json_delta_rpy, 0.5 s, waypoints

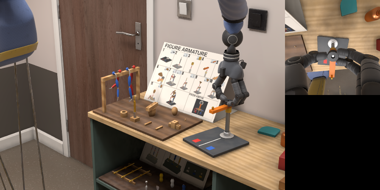R 767 -550 156, 0 0 -100, -30 -95 0, 24, tips 0 -25 159, 15 21 160, -15 21 161. Base. Camera -769 -1289 825, 75 56 -35, 60 -80 -1

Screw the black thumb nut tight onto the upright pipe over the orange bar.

{"arm": {"position": {"x": 0.3, "y": -1.1, "z": 0.1}, "rotation": {"roll": 0.1, "pitch": 0.2, "yaw": -57.6}, "grip": 0.04, "thumb": {"thumb_x": 0.0, "thumb_y": 11.4, "thumb_z": -5.6}, "index": {"index_x": 0.0, "index_y": -8.5, "index_z": -4.2}, "middle": {"middle_x": 0.0, "middle_y": -8.8, "middle_z": -4.5}}, "base": {"forward": 0.1, "left": 0.1, "turn_left": 0.0}}
